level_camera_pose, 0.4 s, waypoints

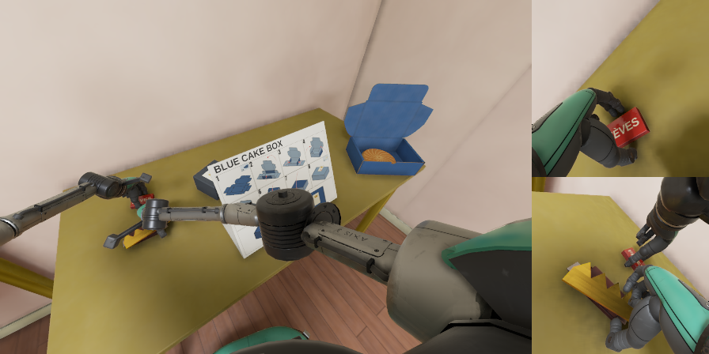R -353 579 340, -6 100 7, -72 -9 69, 30, tips 16 16 107, 16 78 108, 6 44 74, -10 40 66, -21 39 60. L -450 576 449, 0 100 0, 34 0 -94, 62, tips 15 -9 125, 23 -85 125, 6 -86 125, -10 -40 66, -21 -39 60. Base. Head -18 42. Camera 592, 1 71 71, 100 -2 0
R412645335494600507428491569030t500500500i500500500m500500500r500500500l500500500 L388644362500600500534500406062t500500500i500500500m500500500r500500500l500500500 B500500500 E500500

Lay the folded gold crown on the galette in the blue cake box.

R412645335494600507428491569023t501505499i501495500m500500499r500500501l501500500 L388644362500600500534500406052t500495500i500505500m500505500
